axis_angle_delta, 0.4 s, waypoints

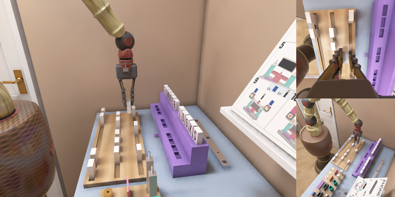R 547 81 962, -1 0 -100, 98 -18 -1, 17. Base. Camera 395 -714 1303, 28 88 -38, 95 -31 -2

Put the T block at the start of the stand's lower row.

position: 12.9 7.9 -0.2; rotation: 0.66 -0.75 0.00 0.4; gripper: 1.2
